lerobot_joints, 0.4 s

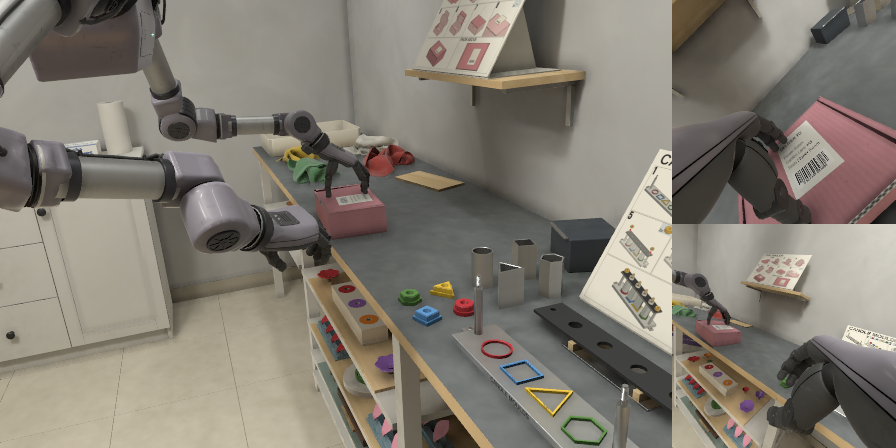R joints -48 49 131 74 -18 -21, 271 -245 972, 13 51 -85, 87 35 34, 36, tips 15 21 125, 23 72 125, 5 72 125, -13 73 122, -34 73 109. L joints 1 32 83 -141 46 163, 493 363 890, 4 6 -100, -99 15 -3, 83, tips 15 3 124, 25 -96 125, 5 -93 125, -15 -94 122, -38 -93 108. Torso joints 598. Base. Camera 192 -1097 1318, 17 93 -33, 98 -20 -8
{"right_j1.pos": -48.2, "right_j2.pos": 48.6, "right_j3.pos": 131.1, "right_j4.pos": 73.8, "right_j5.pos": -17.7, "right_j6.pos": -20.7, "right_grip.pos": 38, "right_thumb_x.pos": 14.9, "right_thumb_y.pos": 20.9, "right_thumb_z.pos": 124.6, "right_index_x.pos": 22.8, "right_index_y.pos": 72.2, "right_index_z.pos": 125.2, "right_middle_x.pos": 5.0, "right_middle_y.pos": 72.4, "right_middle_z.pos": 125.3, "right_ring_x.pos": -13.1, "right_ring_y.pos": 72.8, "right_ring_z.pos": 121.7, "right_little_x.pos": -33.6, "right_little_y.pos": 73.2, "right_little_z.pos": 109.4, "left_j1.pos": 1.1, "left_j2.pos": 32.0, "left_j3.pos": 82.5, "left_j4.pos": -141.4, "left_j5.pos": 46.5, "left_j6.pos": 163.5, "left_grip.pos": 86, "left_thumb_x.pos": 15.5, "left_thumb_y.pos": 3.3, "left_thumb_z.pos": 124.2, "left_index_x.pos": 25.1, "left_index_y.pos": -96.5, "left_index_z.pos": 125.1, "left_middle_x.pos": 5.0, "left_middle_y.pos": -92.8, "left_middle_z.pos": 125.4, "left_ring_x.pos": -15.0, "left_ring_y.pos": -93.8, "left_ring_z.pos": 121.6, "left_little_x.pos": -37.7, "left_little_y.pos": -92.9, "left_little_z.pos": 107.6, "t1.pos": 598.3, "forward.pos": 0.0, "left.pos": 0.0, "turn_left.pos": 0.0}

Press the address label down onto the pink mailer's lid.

{"right_j1.pos": -48.2, "right_j2.pos": 48.5, "right_j3.pos": 131.1, "right_j4.pos": 73.8, "right_j5.pos": -17.8, "right_j6.pos": -20.7, "right_grip.pos": 37, "right_thumb_x.pos": 14.8, "right_thumb_y.pos": 21.5, "right_thumb_z.pos": 124.4, "right_index_x.pos": 23.2, "right_index_y.pos": 72.2, "right_index_z.pos": 125.2, "right_middle_x.pos": 5.0, "right_middle_y.pos": 72.8, "right_middle_z.pos": 124.8, "right_ring_x.pos": -13.0, "right_ring_y.pos": 72.8, "right_ring_z.pos": 121.7, "right_little_x.pos": -33.1, "right_little_y.pos": 72.8, "right_little_z.pos": 109.4, "left_j1.pos": 3.3, "left_j2.pos": 29.4, "left_j3.pos": 83.0, "left_j4.pos": -142.9, "left_j5.pos": 49.9, "left_j6.pos": 163.4, "left_grip.pos": 65, "left_thumb_x.pos": 15.4, "left_thumb_y.pos": -8.5, "left_thumb_z.pos": 124.5, "left_index_x.pos": 23.9, "left_index_y.pos": -85.1, "left_index_z.pos": 125.4, "left_middle_x.pos": 5.0, "left_middle_y.pos": -84.7, "left_middle_z.pos": 125.2, "left_ring_x.pos": -14.5, "left_ring_y.pos": -85.0, "left_ring_z.pos": 121.5, "left_little_x.pos": -36.0, "left_little_y.pos": -85.2, "left_little_z.pos": 109.1, "t1.pos": 598.3, "forward.pos": 0.0, "left.pos": -0.1, "turn_left.pos": 0.0}
